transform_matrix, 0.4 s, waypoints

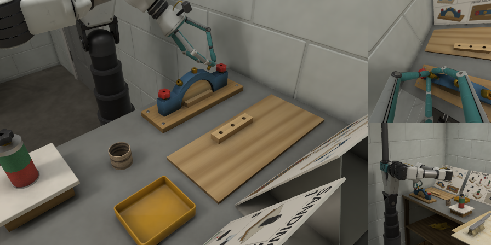R 406 217 116, 43 54 -72, 3 -81 -58, 10, tips 0 -7 196, 14 5 198, -11 3 198. Camera 1062 -261 517, -69 39 -62, 52 85 -4
matrix: 0.900 0.034 0.435 0.406 -0.229 -0.811 0.539 0.217 0.371 -0.584 -0.722 0.116; gripper: 0.010; thumb: 0.000 -0.007 0.196; index: 0.014 0.005 0.198; middle: -0.011 0.003 0.198

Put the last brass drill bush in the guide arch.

matrix: 0.901 0.031 0.432 0.407 -0.229 -0.813 0.536 0.210 0.368 -0.582 -0.725 0.108; gripper: 0.000; thumb: 0.000 -0.004 0.195; index: -0.002 0.000 0.192; middle: 0.006 -0.001 0.192
